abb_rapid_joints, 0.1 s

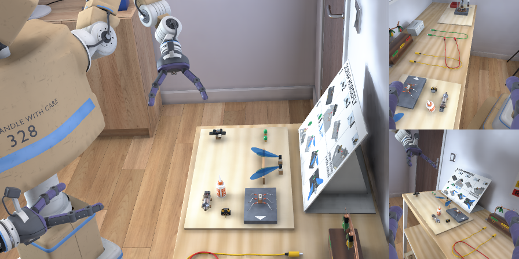R joints 11 46 -3 128 -53 22 140, 326 -117 329, 19 98 -7, 97 -17 15, 126, tips 0 -74 146, 0 74 147. L joints 23 136 -79 144 22 30 158, 248 339 311, 57 -65 -50, -74 -67 3, 126, tips 0 75 146, 0 -74 147. Torso joints 555. Base. Camera 1086 -641 1030, -53 65 -54, 81 58 -10
T_ROB_R: MoveAbsJ [10.5,45.9,-3.0,128.1,-53.2,21.6,139.9], vmax, fine, tool0;
T_ROB_R: g_MoveTo 126.1;
T_ROB_R: Set_thumb [0.0,-74.4,146.1];
T_ROB_R: Set_index [0.0,73.6,146.7];
T_ROB_L: MoveAbsJ [23.4,135.9,-79.0,143.6,22.3,30.3,157.7], vmax, fine, tool0;
T_ROB_L: g_MoveTo 126.1;
T_ROB_L: Set_thumb [0.0,74.6,146.0];
T_ROB_L: Set_index [0.0,-74.1,146.5];
Set_torso [554.9];
Set_base [0.0,0.0,0.0];

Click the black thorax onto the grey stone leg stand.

T_ROB_R: MoveAbsJ [9.6,46.3,-2.2,128.5,-52.9,22.1,139.8], vmax, fine, tool0;
T_ROB_L: MoveAbsJ [23.6,136.5,-79.5,144.5,22.3,30.1,157.2], vmax, fine, tool0;
Set_base [17.2,21.1,-0.9];
